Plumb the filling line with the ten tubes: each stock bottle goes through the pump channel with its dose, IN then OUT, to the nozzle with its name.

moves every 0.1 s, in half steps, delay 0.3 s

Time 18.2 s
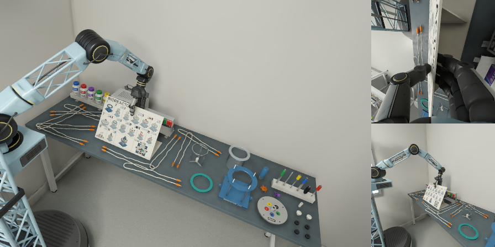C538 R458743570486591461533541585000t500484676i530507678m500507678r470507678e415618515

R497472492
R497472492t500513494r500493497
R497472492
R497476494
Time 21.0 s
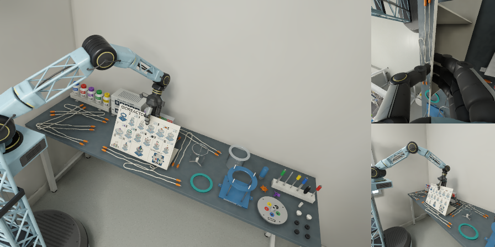C538 R485740548486591461533541585000t500484675i530506678m500506678r470505678e426619503

hold
hold
hold
R500502498t500508497i500498499m500498499r500501501
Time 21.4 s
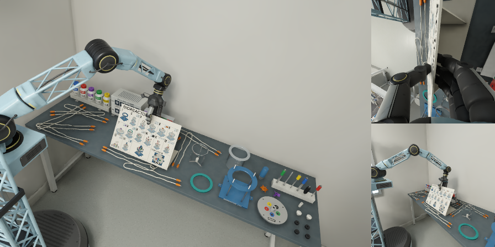C538 R486742552486591461533541585000t500485675i530506678m500506678r470505678e427623506

Rt500491505i500528508m500519506r500519506
Rt500457509i500571505m500552508r500569505
Rt500435505i500596490m500564504r500607484
Rt500438499i500587476m500563495r500589480
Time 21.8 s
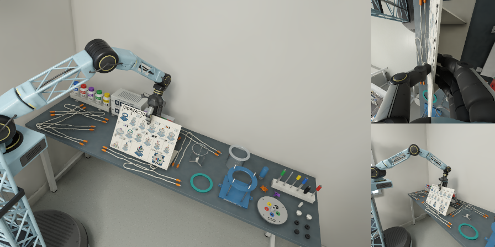C538 R486742552486591461533541585000t500485675i530506678m500506678r470505678e427623506

Rt500456493m500541492
Rt500476493m500524493
Rt500486495i500511491r500514489
Rt500491496i500508493
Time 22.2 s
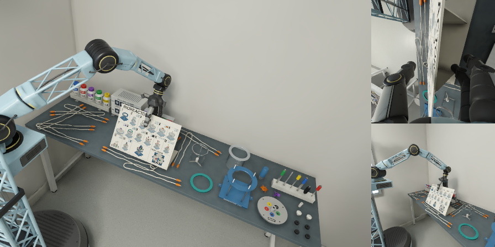C538 R486743552486591461533541585109t500434684i530595677m500566685r470599675e427623506

R501488506t500499498m500498499
R505470517t500505499m500493500
R507450529t500509500m500490500
R512436537t500510500m500490500
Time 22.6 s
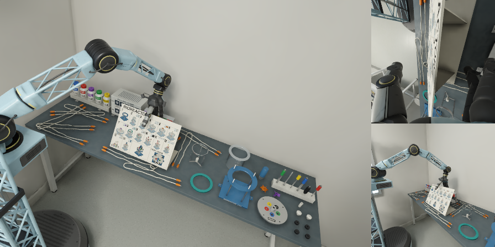C538 R486743552486591461533541585152t500410677i530621660m500590678r470621660e427623506

R506426539500498500500t500510500m500490500
R493420542502494502500t500508500m500489500
R463432534506488501500t500507499m500489500
R430462515512482502500t500506499m500489500
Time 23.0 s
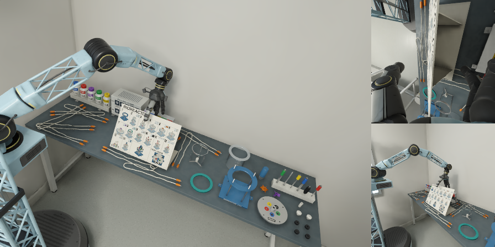C538 R488733557486591462533541585139t500417677i530624657m500579678r470624657e426623507

R403484502514478502500t500506499m500489500e459408458
R392490497516476501500t500507500m500489500
R386490498516474501500t500508500m500489500
R384490499516474501500t500509500m500488500
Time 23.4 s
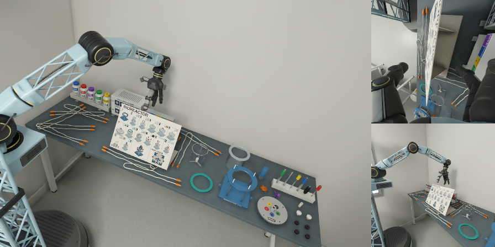C538 R481720564488593465525537590117t500427676i530624657m500566678r470624657e420613506

R384490499516474501500t500509500m500488498
R386492498516472501500t500509500m500488492
R386492498516472499500t500509500m500489488
R386492498516472499500t500509500m500490485
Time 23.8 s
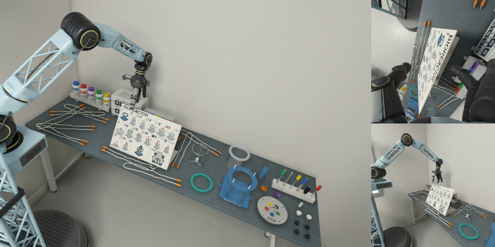C538 R457719564494597475507526596096t500434676i530624657m500553678r470624657e409594497

R386490496516472497500t500509500m500490489
R386492496516472497500t500509497m500490494e448452464
R384492499513472496500t500511492m500490498e448458468
R386492498513472496500t500512487m500490499
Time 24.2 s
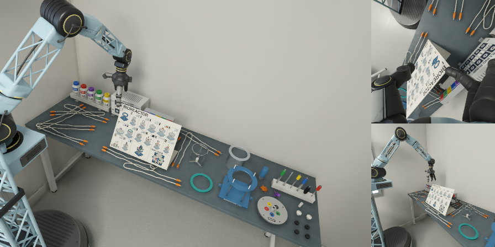C538 R436718564499599484489516598073t500443676i530624657m500539669r470624657e396580489

R386492498513472496500t500511484m500490499
R386492498513472494500t500510488m500495500
R386492498513472494500t500508493m500495500
R386494498511472492500t500507498
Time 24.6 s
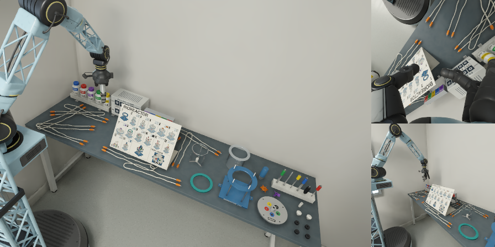C538 R408716564505600497466505594045t500457670i530624657m500526660r470624657e383571482

R386494498511472492500t500506500
R384494499511472490500t500505501
R386492496511474490500t500507501
R386492496511474490500
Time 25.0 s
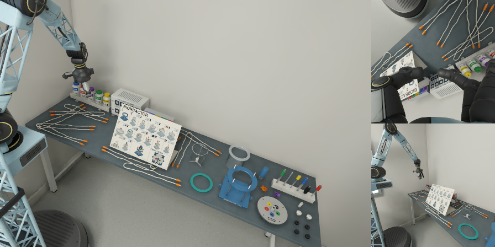C538 R387715564510599507449499586029t500467657i530624657m500520660r470624657e369564478

R392494497510474488500t500505500
R405496499508476489500t500505500
R419496499507480491500t500500499m500499500
R437498500505484493500t500502499i500498502m500495498r500498502
